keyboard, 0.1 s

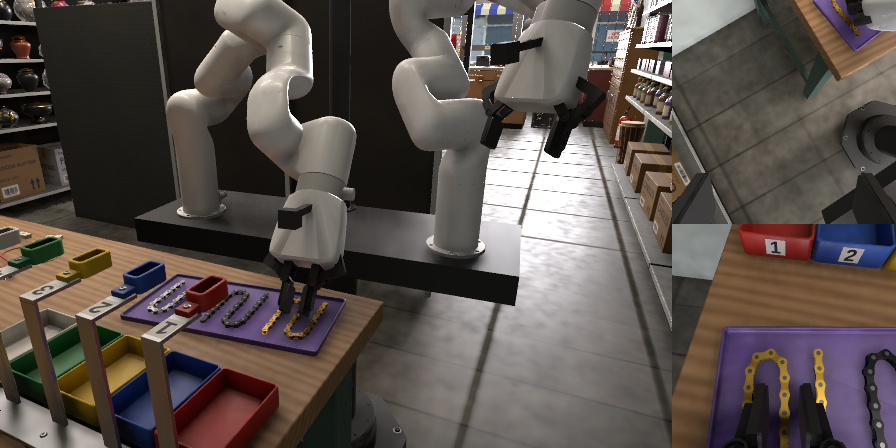R -55 325 580, -19 75 -63, -96 0 29, 21. L 247 115 623, -31 91 -27, -58 4 82, 89. Camera 362, 0 35 94, 100 0 0

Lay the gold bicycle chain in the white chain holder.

R> f1
